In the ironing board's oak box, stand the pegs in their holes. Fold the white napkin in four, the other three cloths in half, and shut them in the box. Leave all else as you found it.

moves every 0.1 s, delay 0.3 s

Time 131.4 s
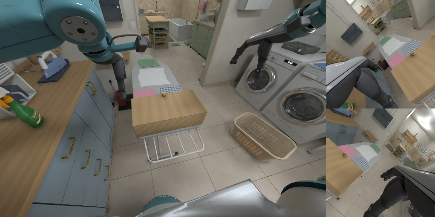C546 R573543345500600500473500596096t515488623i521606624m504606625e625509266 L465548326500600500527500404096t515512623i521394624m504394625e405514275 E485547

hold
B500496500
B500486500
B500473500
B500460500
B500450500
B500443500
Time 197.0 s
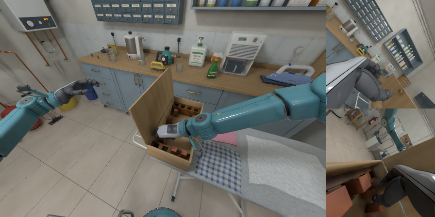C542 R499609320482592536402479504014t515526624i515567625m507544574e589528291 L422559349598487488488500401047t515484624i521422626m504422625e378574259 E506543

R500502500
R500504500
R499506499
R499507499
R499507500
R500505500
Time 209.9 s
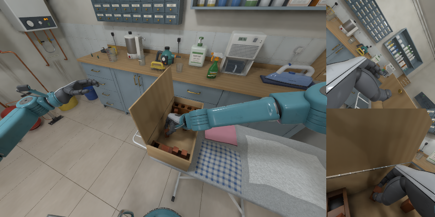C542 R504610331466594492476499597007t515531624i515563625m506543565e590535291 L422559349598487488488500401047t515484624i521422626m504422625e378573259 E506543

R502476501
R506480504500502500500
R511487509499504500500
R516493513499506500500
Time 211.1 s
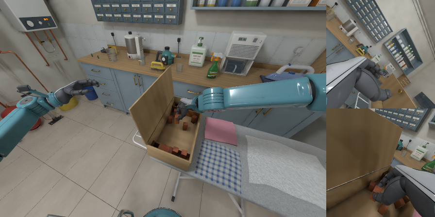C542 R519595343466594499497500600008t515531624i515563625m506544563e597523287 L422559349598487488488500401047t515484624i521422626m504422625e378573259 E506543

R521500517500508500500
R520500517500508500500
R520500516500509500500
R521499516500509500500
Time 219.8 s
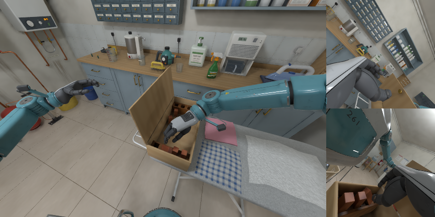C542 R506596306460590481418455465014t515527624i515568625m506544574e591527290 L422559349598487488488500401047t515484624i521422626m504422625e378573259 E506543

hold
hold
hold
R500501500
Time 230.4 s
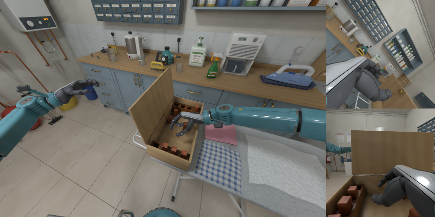C542 R514601324436569467435475572014t515526624i516568625m506544574e608545280 L422559349598487488488500401047t515484624i521422626m504422625e378573259 E506543

R508499507500517497500
R507499507499517495500
R507499508499517494500
R507499508498516493500
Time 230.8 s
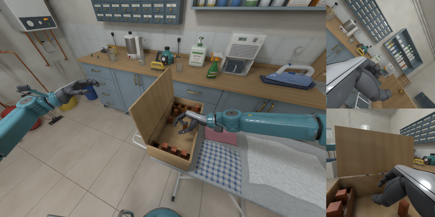C542 R517601328432571482452475584014t515526624i516568625m506544574e612544276 L422559349598487488488500401047t515484624i521422626m504422625e378573259 E506543

R507499507497515493500
R507498507497515492500
R507498508496515491500
R507498509495514490500
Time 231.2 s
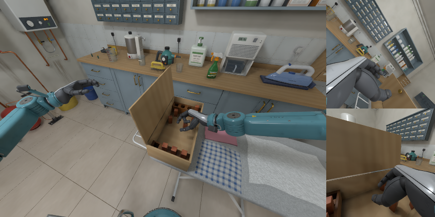C542 R521601332437577498474481595014t515526624i516568625m506544574e612536277 L422559349598487488488500401047t515484624i521422626m504422625e378573259 E506543

R507499509495513489500
R506499508494512489500e479474512
R506499508494511488500e478478510
R507501509494510489500e480484509
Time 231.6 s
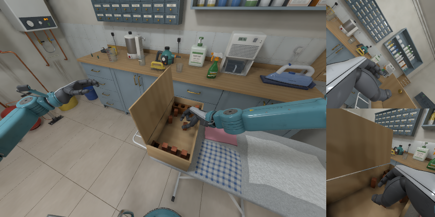C542 R524600336448586505493490599014t515526624i516568625m506544574e606524281 L422559349598487488488500401047t515484624i521422626m504422625e378573259 E506543

R507505509495509490500e485493508
R507511509497506494500e494507506
R506515509498502497500e501518504
R506515507e504518502
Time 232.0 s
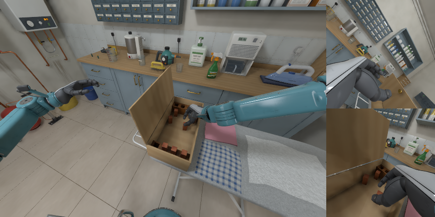C542 R527601339462592504506498600014t515526624i516568625m506544574e599518284 L422559349598487488488500401047t515484624i521422626m504422625e378573259 E506543

R504509505e505514500
R502505502e503509500
Re501504500
hold
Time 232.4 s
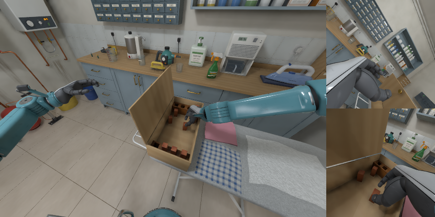C542 R530607342466594503509500600014t515526624i516568625m506544574e599524286 L422559349598487488488500401047t515484624i521422626m504422625e378573259 E506543

hold
R499502499
R499503500e502507500
R499504500e504509499
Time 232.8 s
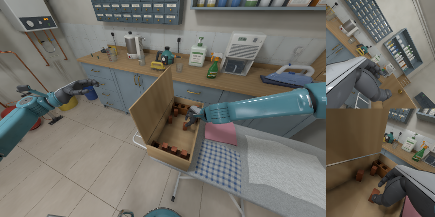C542 R530607343466594503509500600014t515526624i516568625m506544574e599525286 L422559349598487488488500401047t515484624i521422626m504422625e378573259 E506543

R501506500e504511499
R500507500
R500507500
R500504500
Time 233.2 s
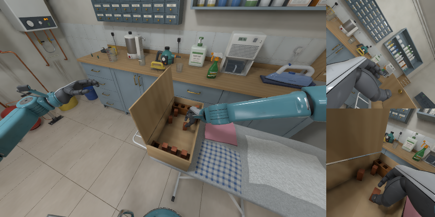C542 R530609342466594503509500600014t515526624i516568625m506544574e600527286 L422559349598487488488500401047t515484624i521422626m504422625e378574259 E506543

R500503500
hold
hold
hold
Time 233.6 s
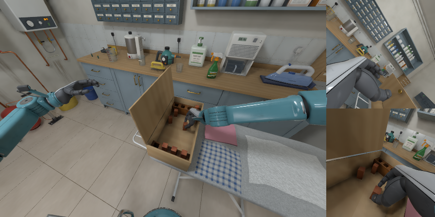C542 R530611342466594503509500600014t515526624i516568625m506544574e600531286 L422559349598487488488500401047t515484624i521422626m504422625e378574259 E506543

Rt500505500i500496500
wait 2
Rt500504500i500496500
Rt500502499i500497499
Rt500506498i500494498m500500497
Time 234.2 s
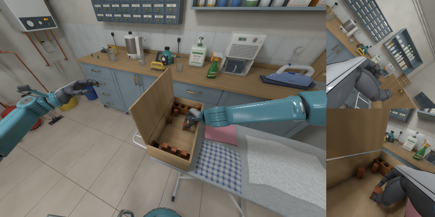C542 R530612342466594503509500600009t515530624i516565625m506544574e600531286 L422559349598487488488500401047t515484624i521422626m504422625e378574259 E506543

Rt500510497i501491497
Rm500500497
Rm500500497
Rt501509498m500500497
Ri501491498m500500497
Rm500500497
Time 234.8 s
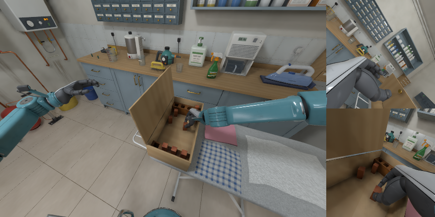C542 R530612342466594503509500600007t515531624i515563625m506544572e600531286 L422559349598487488488500401047t515484624i521422626m504422625e378574259 E506543

hold
R500498500m500500497
R500495500
R500488500m500500497
R500481500
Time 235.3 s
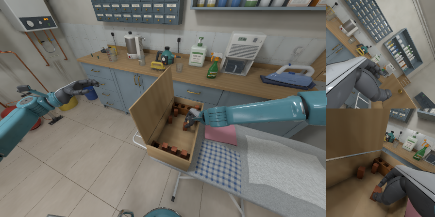C542 R530612342466594503509500600007t515531624i515563625m506544567e600531286 L422559349598487488488500401047t515484624i521422626m504422625e378574259 E506543

R500477500
R499476500m500501499e501481496
R497478498500501500500e499481497
R493482495e495485499
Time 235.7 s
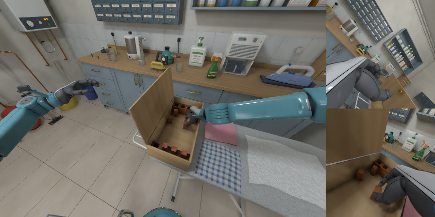C542 R530606342466594503509500600007t515531624i515563625m506544564e601526285 L422559349598487488488500401047t515484624i521422626m504422625e378574259 E506543

R488487493500502500500
R483493489500503500500
R480497487500503500500
R478499486500503500500
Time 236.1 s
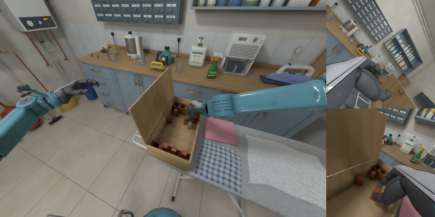C542 R528597341466594504510500599008t515531624i515563625m506545563e600519284 L422559349598487488488500401047t515484624i521422626m504422625e378573259 E506543

R478499486500503500500
R478499486500503500500
R478500486500504500500e480498510
R477499486500504500500
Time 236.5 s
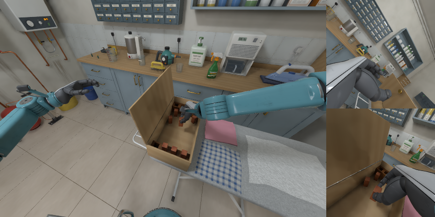C542 R520596336466594505515500599008t515531624i515563625m506545563e594520287 L422559349598487488488500401047t515484624i521422626m504422625e378573259 E506543

R478499487500503500500
R478499486500503500500
R478499486500503500500
R478500486500504500500
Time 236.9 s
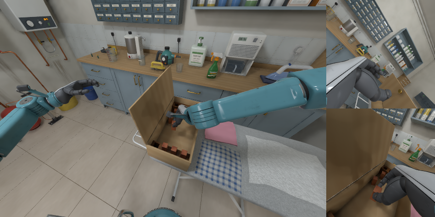C542 R511595330466594507519499598008t515531624i515563625m506545563e588519290 L422559349598487488488500401047t515484624i521422626m504422625e378573259 E506543

R479500485500504500500
R481499483500504500500e481510507
R484499481500505500500e482511506
R487500479500506500500e480511505
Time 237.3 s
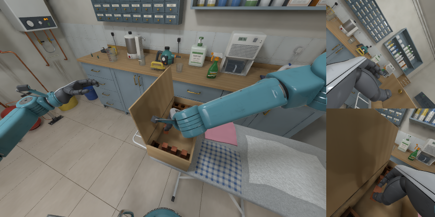C542 R502595325467594509524499597008t515531624i515563625m506545563e579521294 L422559349598487488488500401047t515484624i521422626m504422625e378573259 E506543

R489499479500506500500e482514504
R491503480499506500500e484518504
R493504485500505500500
R496505491500503500500
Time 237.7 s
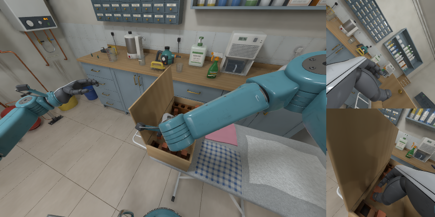C542 R494595316468594512532499595008t515531624i515563625m506545563e568526297 L422559349598487488488500401047t515484624i521422626m504422625e378573259 E506543

R498503496
hold
hold
hold
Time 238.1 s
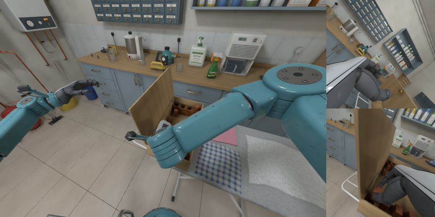C542 R492596310468594514538499592008t515531624i515563625m506545563e564530298 L422559349598487488488500401047t515484624i521422626m504422625e379574259 E506543

R500502501498500501500e503505500
R500504503497500501500e506511500
R501505503496500501500e508513500
R501504502497499501500e508512500
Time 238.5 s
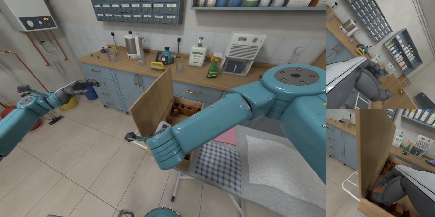C542 R492596310468594513538500592008t515531624i515563625m506545563e564530298 L422559349598487488488500401047t515484624i521422626m504422625e378574259 E506543

R500504501498499501500
R500504500
R500504500
R500504500
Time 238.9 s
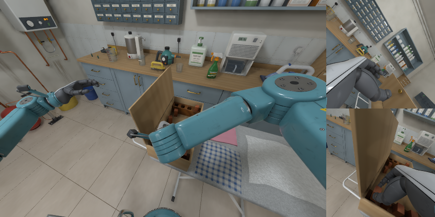C542 R492598311467594508537505593008t515531624i515563625m506545563e567535298 L422558349598487488488500401047t515484624i521422626m504422625e378573259 E506543

R500504500
R500504500
hold
hold
